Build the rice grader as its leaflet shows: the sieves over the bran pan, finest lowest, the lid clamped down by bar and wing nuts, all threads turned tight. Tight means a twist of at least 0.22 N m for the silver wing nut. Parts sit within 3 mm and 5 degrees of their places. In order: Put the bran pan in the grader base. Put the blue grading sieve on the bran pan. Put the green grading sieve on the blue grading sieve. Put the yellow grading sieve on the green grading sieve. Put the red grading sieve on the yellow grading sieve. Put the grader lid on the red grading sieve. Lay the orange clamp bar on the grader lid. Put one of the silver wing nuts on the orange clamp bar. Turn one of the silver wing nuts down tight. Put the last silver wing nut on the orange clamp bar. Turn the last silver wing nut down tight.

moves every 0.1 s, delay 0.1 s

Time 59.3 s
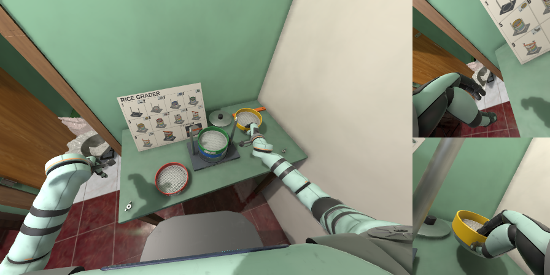C552 R554645382479576562528444578000t513530604i518543605m504542603e591615271 L398628310500600500568500427036t513485605i517437605m504436605e392613228 E495549

R490454503498498500500
R486450503498498500500e513482519
R482449501498497500500
R478451499498497501500
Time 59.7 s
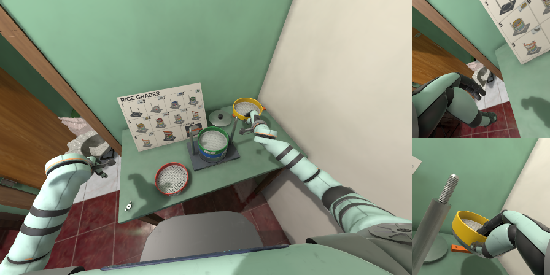C552 R549625383477578559526447581000t513530604i518543605m504542603e597608277 L398628310500600500568500427036t513485605i517437605m504436605e392613228 E495549

R473455495498497501500
R467460490498496500500e490493519
R462467486498496500500e485497518
R459474482498497501500e478502515
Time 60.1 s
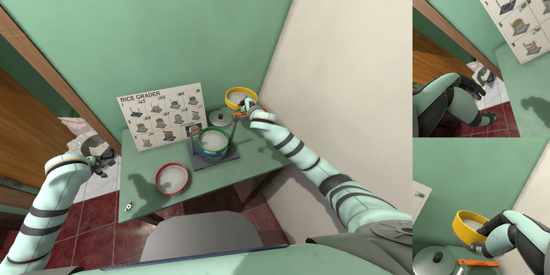C552 R536608380473580554522451584000t513530604i518543605m504542603e595604286 L398628310500600500568500427036t513485605i517437605m504436605e392613227 E495549

R457481478497497501500e474506511
R457487474497496501500e472509507
R460495469497496500500e473513501
R464501465497496500500e475515495
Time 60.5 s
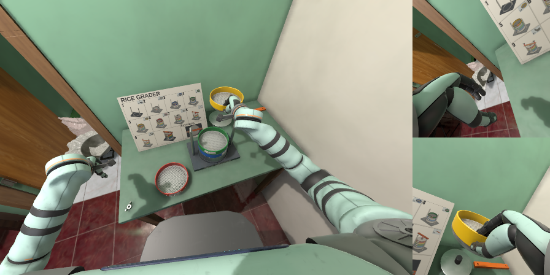C552 R517601370469582549519455587000t513530604i518543605m504542604e585606291 L398628310500600500568500427036t513485605i517437605m504436605e393613227 E495549

R471508461497496501500e482516488
R480514458498497501500e491517480
R490521456498497501500e501517473
R498526458497496501500e511514470
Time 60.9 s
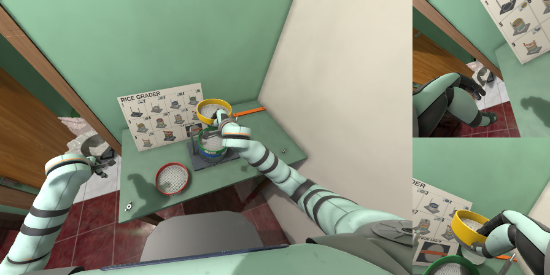C552 R506607352466584543514459590000t513530604i518543605m504543604e577614285 L399628310500600500568500427036t513485605i517437605m504436605e393613227 E495549

R504531466497497501500e517510471
R506532475498498500500e519505475
R505527486499498500500
R503519494
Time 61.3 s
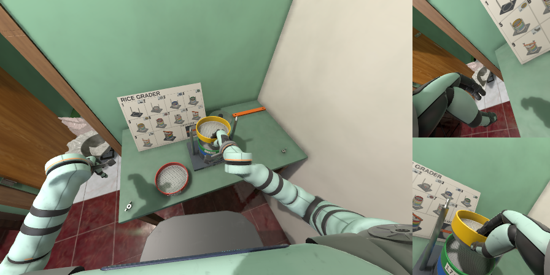C552 R506620339464585539511462592000t513530604i518543605m504543604e583618273 L398628310500600500568500427036t513485605i517437605m504436605e393613228 E495549

R501510497
R501502499500500500500
hold
Rt502514495i499492496m500498499
